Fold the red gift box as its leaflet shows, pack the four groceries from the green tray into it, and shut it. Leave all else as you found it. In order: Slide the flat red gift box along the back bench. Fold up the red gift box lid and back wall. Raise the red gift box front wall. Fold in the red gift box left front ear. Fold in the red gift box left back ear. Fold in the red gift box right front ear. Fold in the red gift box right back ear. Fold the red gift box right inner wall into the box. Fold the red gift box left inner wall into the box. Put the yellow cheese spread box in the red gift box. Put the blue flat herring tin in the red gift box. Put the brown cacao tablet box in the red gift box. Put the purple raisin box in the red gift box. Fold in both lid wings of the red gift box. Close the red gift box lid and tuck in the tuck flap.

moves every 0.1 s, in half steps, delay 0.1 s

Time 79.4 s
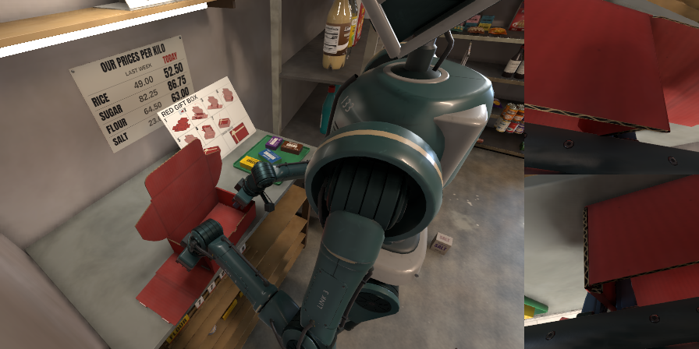C541 R471667405453585525450498413010e561638426 L437672357454586523454499411002e516637294

R496514507503504497495
hold
R496516507501504498507
R496526507
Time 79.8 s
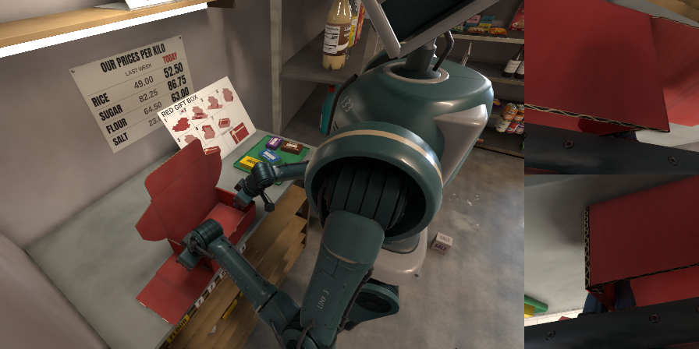C541 R471667406453585525451499413009e561638426 L437672357454586523454499411002e516637294

R496536507
R497546509
R499550509
R500542506502504499507
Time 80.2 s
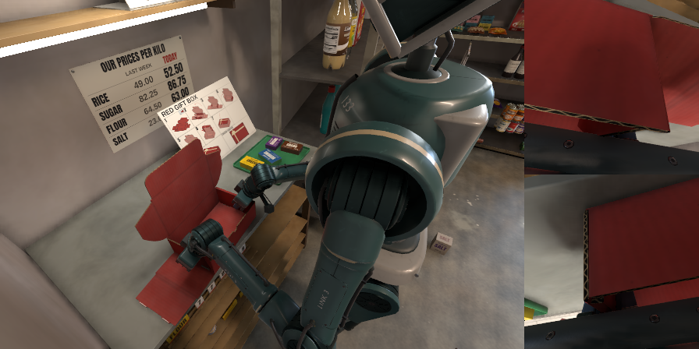C541 R470669406453585525451499413010e561638426 L437672357454586523454499411002e516637294

R500540508504504499510
R499538509504504501504
R499538509
hold
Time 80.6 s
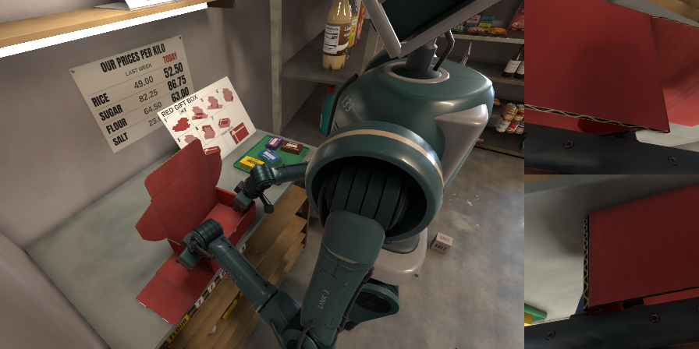C541 R471670406455586524451499413020e560638426 L437672357454586523454499411002e516637294

hold
hold
R496516507508500506500
R495498504508496506500
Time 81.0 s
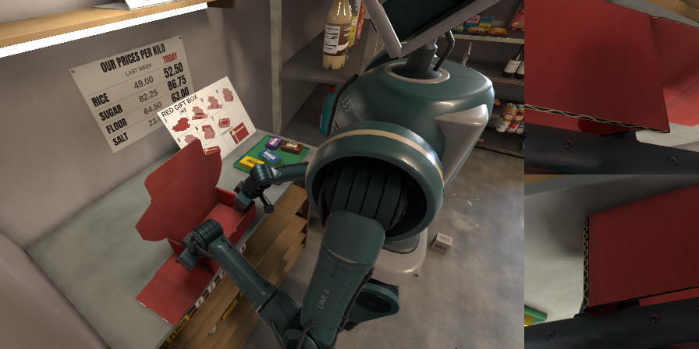C541 R471670405456587523451498413014e560638426 L437672357454586523454499411002e516637294

R495496504
R495498504506500506486
hold
hold
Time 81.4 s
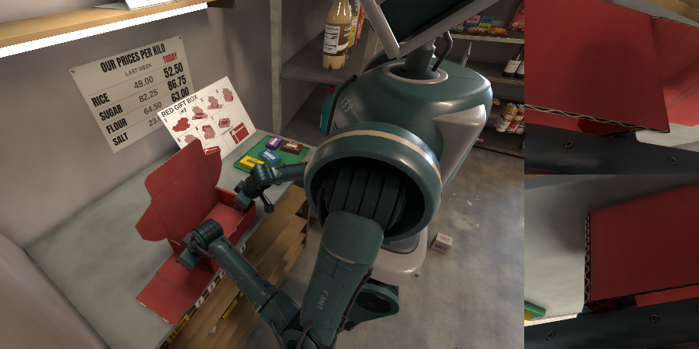C541 R471669406455586525452500412009e560639426 L437671357454586523454499411002e517637294

hold
L501514504498504501540
L503500518491504484540
L508484533486504469540
L517476549490502476540
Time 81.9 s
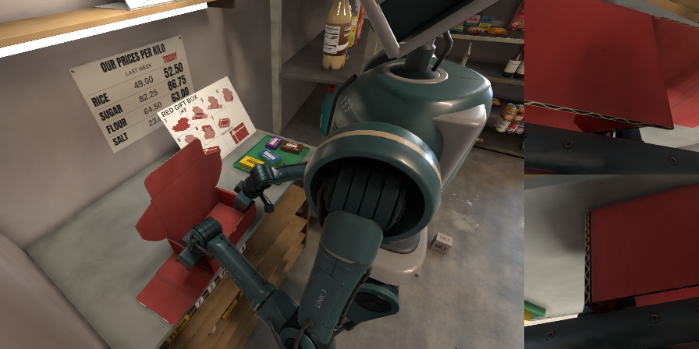C541 R471669406455586525452500412009e561638426 L437672358459589521453499412015e514637296

L527482561495502489540
L522492566499502498540
L505496570500502500534
L483500568
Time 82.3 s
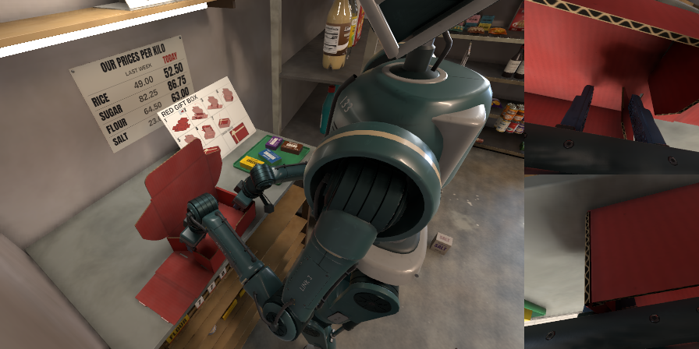C541 R471669406454585525452500412009e561638426 L442668370469593517453500412051e507638307

L470500557
L473500535
L492496509
L521476479
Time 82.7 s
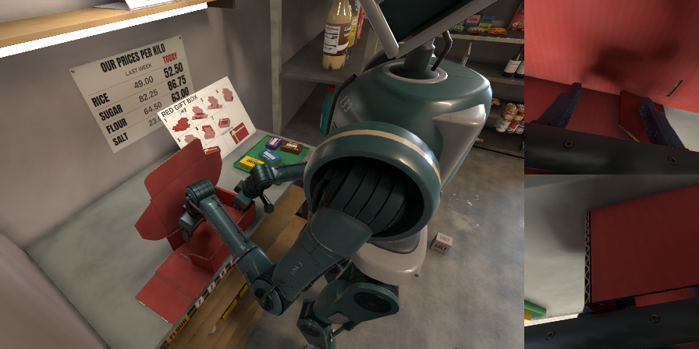C541 R470669406455586525452500413009e561638426 L437667381469594517452500412076e502636318

L539456457502500501460
L540440448509502501460
L532434448516506504460
L522426449524510503460
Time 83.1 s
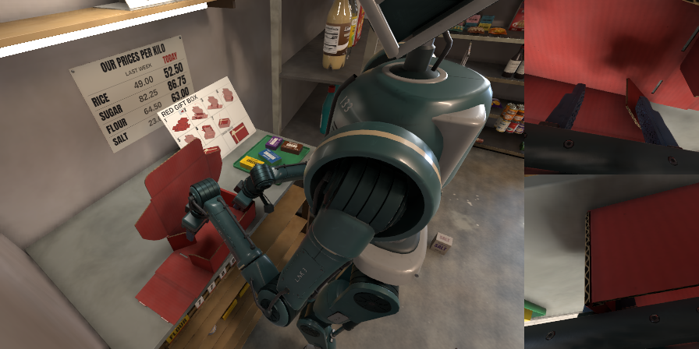C541 R470669406454585525452500412009e561638426 L443659374468593520452502412061e506637311

L513428452528512504460
L505454469520508502460
L503484489509502501466
hold
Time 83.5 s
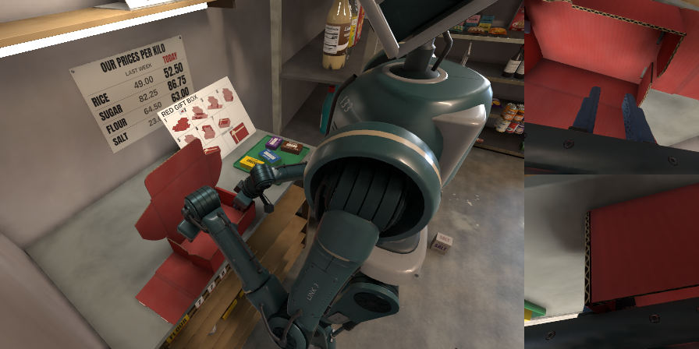C541 R470669406454585525452500412009e561638426 L446646365468587537446515417025e510637300

L500502500500500500500
hold
hold
R491502524502494501500 L492502481500496506500e518502490
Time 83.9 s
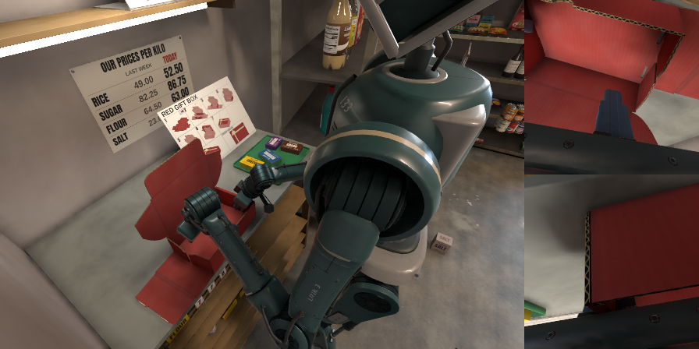C541 R470669406454585525452500412009e561638426 L447646365467587538446515417000e510637300

R484500549502490501500 L486504462502492514500e534502475
R480498565503490503500 L486504454503490518500
R480498565503490503500 L484502455502490520500
R480498563502488501500 L484502455502488520500
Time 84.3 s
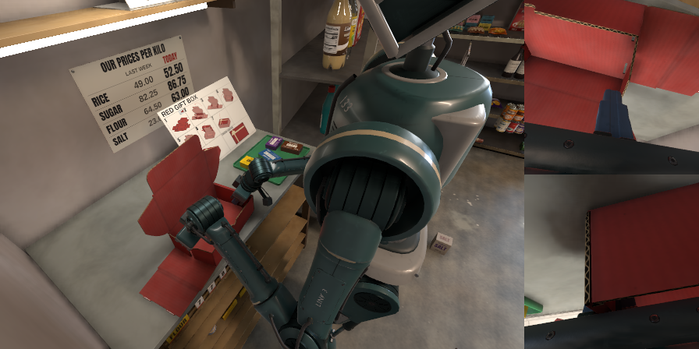C541 R468669413453585522457500410009e561638432 L444646359459583537448512415000e516637295

R481498560500488500500e496488547 L486504454502488520500
R481496560500490500500e498486547 L485504452504490520500
R482496556501490502500 L485502452504490520500
R488498537495494504500 L485502452504490520500
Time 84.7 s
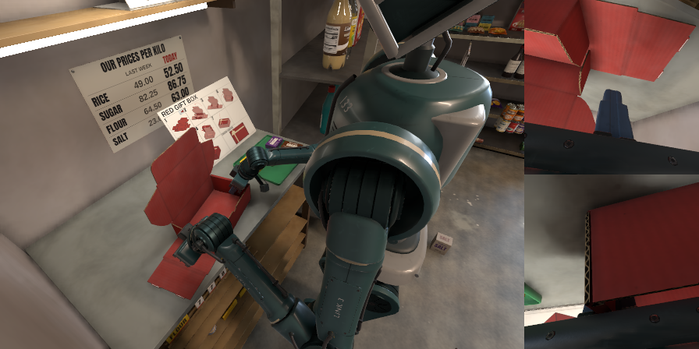C541 R464669426451585518465500406009e560635441 L441647350445576535454507412000e526637289

R496502516487498506500 L486502454501488518500
R501502504481500508500 L486502454501488518500
R502502501481500508500 L486502454504490520500
R501500502481500508500 L486508456504490520500
